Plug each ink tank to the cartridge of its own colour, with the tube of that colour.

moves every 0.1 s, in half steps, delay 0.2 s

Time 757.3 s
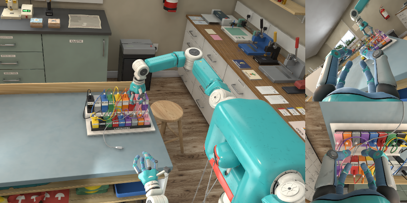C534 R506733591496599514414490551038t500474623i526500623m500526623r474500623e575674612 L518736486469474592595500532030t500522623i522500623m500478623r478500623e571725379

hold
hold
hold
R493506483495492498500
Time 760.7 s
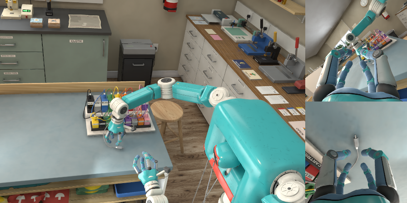C534 R485773544493600498418493444038t500474623i526500623m500526623r474500623e547711590 L518736486469474592595500532030t500522623i522500623m500478623r478500623e571725379

R502518499
hold
hold
R500500500
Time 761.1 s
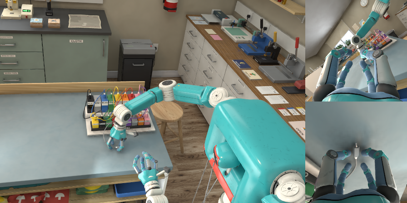C534 R485779544490599497421490439037t500475623i526500623m500526623r474500623e548714589 L518736486469474592595500532030t500522623i522500623m500478623r478500623e571725379

R498498501t500503501i496500500m500496500r504500500
Rt500511500i488500500m500489500r512500500
Rt500512500i488500500m500488500r512500500
Rt500504499i497500499m500497499r503500499
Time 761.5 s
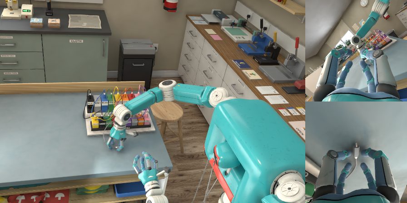C534 R485779544490599497421490439030t500478623i522500623m500522623r478500623e548714589 L518736486469474592595500532030t500522623i522500623m500478623r478500623e571725379

R502498499t500504497i493500496m500493496r507500496
Rt500508496i487500493m500489494r511500494
Rt500510495i484500492m500486493r514500493
Rt500507497i489500495m500493497r507500497
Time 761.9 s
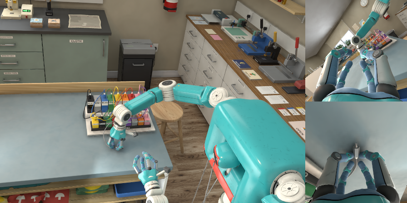C534 R485779544490599497421490439011t500486622i515500622m500510619r490500619e548714589 L518736486469474592595500532030t500522623i522500623m500478623r478500623e571725379

Rt500502499i496500498m500502501r498500501
Rm500503502r497500502
Ri496500499
R503494501
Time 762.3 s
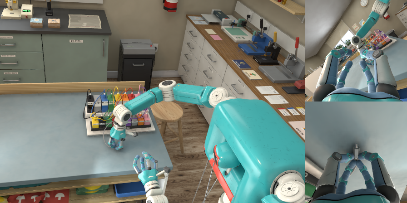C534 R485779544490599497421490439010t500485622i515500622m500509619r491500619e548714589 L518736486469474592595500532030t500522623i522500623m500478623r478500623e571725379

R503474501e496482505
R502448499500502500500t500504499i494500498m500499500r501500500
R506416494501514497500t500504499i495500498
R516394488500528496500t500505499i493500497m500497499r503500499 L502496503
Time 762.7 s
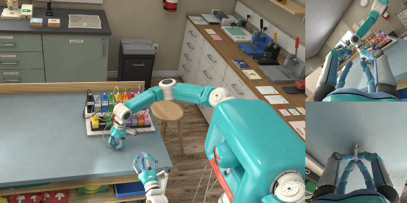C534 R485772543490599497420490441009t500487621i514500622m500509620r491500620e547710590 L518736486469474592595500532030t500522623i522500623m500478623r478500623e571725379

R524388482498548492500t500505498i490500495m500496498r504500498 L496492521
R533392477499564489500t500506497i489500494m500495497r505500497 L486484545
R536396478503572489500i488500493m500495497r506500497 L476476576
R538400481508574493500t500507496i486500493m500494497r506500497 L470470597
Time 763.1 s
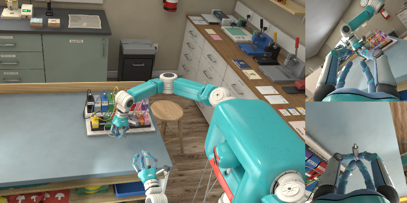C534 R490751540494600499405494469006t500488622i514500622m500507619r493500619e545702591 L517734491470474592595500532030t500522623i522500623m500478623r478500623e569725384

R535400489515572503500i486500492m500494497r506500496e483442491 L470470602
R535406496522568510500e488424495 L474472588
R533416497525560516500 L480478566500500500500
R529434495525548516500 L488484544
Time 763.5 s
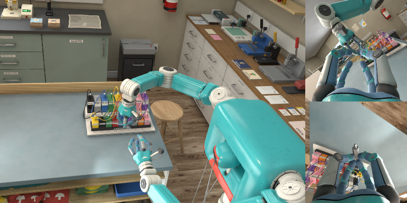C534 R498727538494599514404491527005t500488621i514500622m500507619r494500618e542690589 L509728513470474592595500531030t500522623i522500623m500478623r478500623e564721404

R522468483515530510500e490434483 L494492522
R516492472505512504500e494434485 Le501500506
R510500481e497470490
R505502493
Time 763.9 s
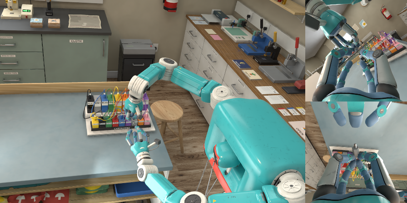C534 R502722534492596525411481542005t500488621i514500622m500507619r494500618e540677586 L508727517470474592595500531030t500522623i522500623m500478623r478500623e564719412

hold
hold
hold
hold
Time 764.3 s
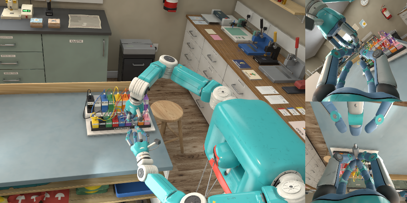C534 R503722533492597525411482542005t500488621i514500622m500507619r494500618e539677585 L508727517470474592595500531030t500522623i522500623m500478623r478500623e564720411

R503498498503502501500
R511502482517510509500e481490471
R517506465529518515500e466474441
R518506460523514512500e471474445
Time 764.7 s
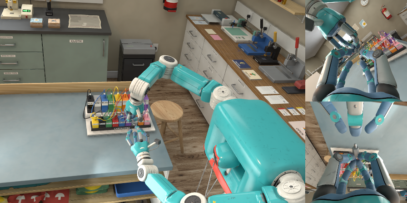C534 R504723531489594533414475545005t500488621i514500622m500507619r494500618e538676583 L508727517470474592595500531030t500522623i522500623m500478623r478500623e564720411

R515506466e483480462
R512504477e492484477
R508502486e496486484 L504498502t500495500i496500500m500503500r504500500
Li495500500m500504500r505500500
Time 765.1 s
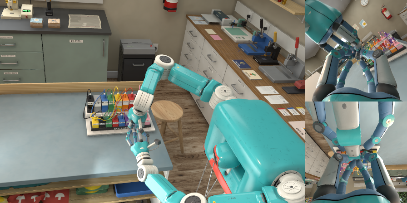C534 R506724525488591540417468546005t500488621i514500622m500507619r494500618e533671573 L508727517470474592595500531030t500522623i522500623m500478623r478500623e564720411

Lt500494500i495500500
Lt500494500i494500500m500504501r505500500
Lt500495500i495500500m500504501r505500500
R502498499 Lt500494500i494500500m500504501r505500500
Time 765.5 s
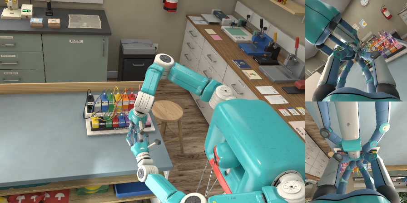C534 R506724524488591540417468546005t500488621i513500622m500507619r494500618e533670573 L508727517470474592595500531018t500514623i516500624m500483623r484500623e564720411

Lt500494500i494500500m500505500r505500500
Lt500499500i494500500m500506500r500500499
Li494500499m500506499
Li494500499m500501499r500500499
